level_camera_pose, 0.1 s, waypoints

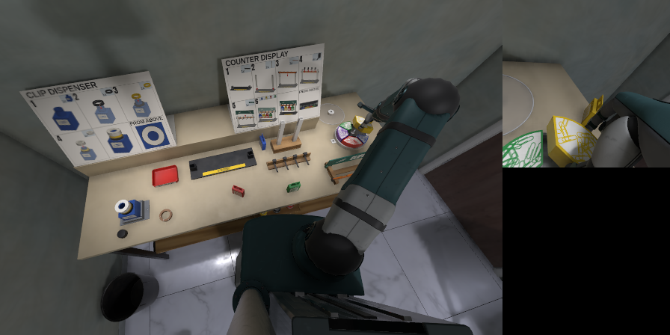R 545 720 626, -12 99 12, 73 1 68, 30, tips 14 16 124, 15 76 126, 7 45 63. Base. Head 2 62. Camera 804, 0 88 47, 100 0 0
R636680406488599512573501568030t500500500i500500500m500500500 B500500500 E500500

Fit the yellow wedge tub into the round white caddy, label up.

R636681406488599512573501568016t501511499i501489499 B500500501 E500496
